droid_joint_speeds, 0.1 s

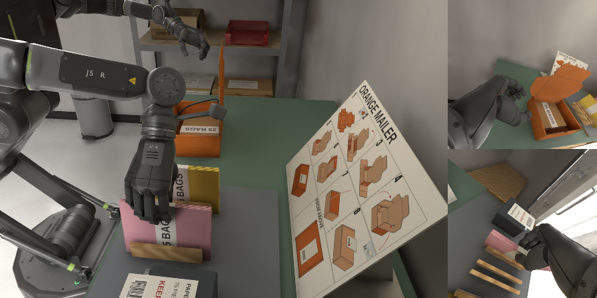R joints 106 44 -122 71 74 -89 119, 555 -451 940, 0 0 -100, -2 -100 0, 6, tips 15 35 124, 22 55 125, 4 56 125, -13 56 121, -28 54 109. L joints 38 77 -42 114 92 -23 55, 486 238 1013, 15 -85 -50, -98 -18 0, 35, tips 15 -21 124, 21 -72 125, 4 -72 125, -12 -73 122, -28 -75 109. Torso joints 292. Base. Camera 703 -861 1370, -8 82 -56, 99 10 1

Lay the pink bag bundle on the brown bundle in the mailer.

[0.22, 0.06, 0.08, 0.05, 0.02, -0.22, -0.15, 1.00, 0.000, 0.000, 0.000, 0.000, 0.000, 0.000, 0.000, 0.000, 0.000, 0.000, 0.000, 0.000, 0.000, 0.000, 0.000, -0.01, 0.01, 0.00, 0.01, 0.01, 0.01, -0.01, 0.62, 0.000, 0.000, 0.000, 0.000, 0.000, 0.000, 0.000, 0.000, 0.000, 0.000, 0.000, 0.000, 0.000, 0.000, 0.000, 0.000, 0.000, 0.000, 0.00]
